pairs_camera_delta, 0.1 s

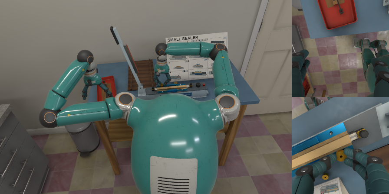R 102 -85 1200, 6 75 65, -95 -16 28, 14, tips 0 -16 145, 12 15 146, -12 15 146. L -257 -4 1023, 8 75 66, 99 2 -13, 126, tips 0 75 145, 12 -74 147, -12 -74 147. Base. Camera 826, -8 -75 -66

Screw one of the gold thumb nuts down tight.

R: position x=+0 y=+1 z=+1 rotation rx=+1.9 ry=+23.0 rz=+20.0 grip=-14 thumb thumb_x=+0 thumb_y=+4 thumb_z=-2 index index_x=+0 index_y=-2 index_z=-1 middle middle_x=+0 middle_y=-4 middle_z=-1 | L: position x=+0 y=+0 z=+0 | base forward=+0 left=+0 turn_left=+0.0
